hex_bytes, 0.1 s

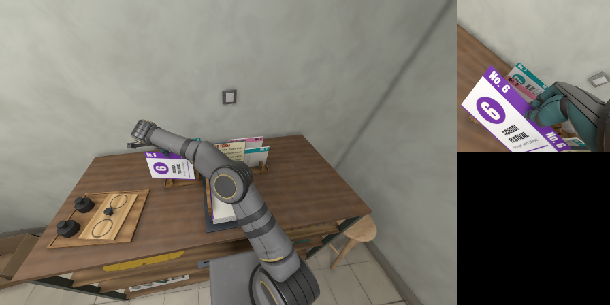R -267 460 494, -1 100 -2, 4 2 100, 0, tips 13 35 103, 18 42 105, 4 43 105. Base. Camera 695, 0 67 74, 100 0 0

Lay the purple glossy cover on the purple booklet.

73B7987F98EB8238BFFFF800800800800800800800800800800800800
